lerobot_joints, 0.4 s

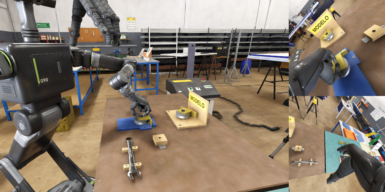R joints 112 43 -68 94 -101 101 -132, 493 -214 404, 0 0 -100, 100 0 0, 96, tips 15 -12 123, 21 106 124, 4 106 125, -13 107 122, -28 104 102. L joints 78 37 -93 114 41 -97 109, 462 154 36, 0 0 -100, -86 -52 0, 4, tips 17 -32 106, 18 -60 108, 6 -43 69, -10 -41 61, -21 -41 55. Torso joints 327. Base. Camera 728 -525 394, -32 89 -32, 94 34 -1
{"right_j1.pos": 111.9, "right_j2.pos": 43.1, "right_j3.pos": -67.9, "right_j4.pos": 93.9, "right_j5.pos": -101.2, "right_j6.pos": 101.3, "right_j7.pos": -132.5, "right_grip.pos": 100, "right_thumb_x.pos": 14.9, "right_thumb_y.pos": -12.0, "right_thumb_z.pos": 123.1, "right_index_x.pos": 21.1, "right_index_y.pos": 105.6, "right_index_z.pos": 124.2, "right_middle_x.pos": 3.9, "right_middle_y.pos": 106.3, "right_middle_z.pos": 125.3, "right_ring_x.pos": -12.5, "right_ring_y.pos": 106.7, "right_ring_z.pos": 121.6, "right_little_x.pos": -28.1, "right_little_y.pos": 104.4, "right_little_z.pos": 102.2, "left_j1.pos": 77.8, "left_j2.pos": 36.9, "left_j3.pos": -92.6, "left_j4.pos": 114.1, "left_j5.pos": 41.0, "left_j6.pos": -97.1, "left_j7.pos": 108.7, "left_grip.pos": 5, "left_thumb_x.pos": 16.8, "left_thumb_y.pos": -32.5, "left_thumb_z.pos": 106.1, "left_index_x.pos": 18.3, "left_index_y.pos": -60.5, "left_index_z.pos": 107.6, "left_middle_x.pos": 6.1, "left_middle_y.pos": -43.5, "left_middle_z.pos": 68.6, "left_ring_x.pos": -9.7, "left_ring_y.pos": -41.3, "left_ring_z.pos": 61.0, "left_little_x.pos": -21.4, "left_little_y.pos": -40.6, "left_little_z.pos": 55.0, "t1.pos": 327.2, "forward.pos": 0.0, "left.pos": 0.0, "turn_left.pos": 0.0}

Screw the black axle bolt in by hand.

{"right_j1.pos": 111.9, "right_j2.pos": 43.1, "right_j3.pos": -67.9, "right_j4.pos": 93.8, "right_j5.pos": -101.3, "right_j6.pos": 101.3, "right_j7.pos": -132.6, "right_grip.pos": 100, "right_thumb_x.pos": 14.9, "right_thumb_y.pos": -12.0, "right_thumb_z.pos": 123.1, "right_index_x.pos": 21.1, "right_index_y.pos": 105.6, "right_index_z.pos": 124.3, "right_middle_x.pos": 3.9, "right_middle_y.pos": 106.3, "right_middle_z.pos": 125.3, "right_ring_x.pos": -12.6, "right_ring_y.pos": 106.7, "right_ring_z.pos": 121.6, "right_little_x.pos": -28.2, "right_little_y.pos": 104.3, "right_little_z.pos": 102.2, "left_j1.pos": 82.6, "left_j2.pos": 51.1, "left_j3.pos": -98.3, "left_j4.pos": 116.1, "left_j5.pos": 46.8, "left_j6.pos": -56.5, "left_j7.pos": 60.2, "left_grip.pos": 0, "left_thumb_x.pos": 18.9, "left_thumb_y.pos": -41.4, "left_thumb_z.pos": 102.3, "left_index_x.pos": 20.1, "left_index_y.pos": -51.4, "left_index_z.pos": 103.6, "left_middle_x.pos": 6.6, "left_middle_y.pos": -44.2, "left_middle_z.pos": 65.5, "left_ring_x.pos": -9.7, "left_ring_y.pos": -41.9, "left_ring_z.pos": 58.0, "left_little_x.pos": -21.5, "left_little_y.pos": -40.8, "left_little_z.pos": 54.0, "t1.pos": 327.3, "forward.pos": 0.0, "left.pos": -0.1, "turn_left.pos": 0.0}
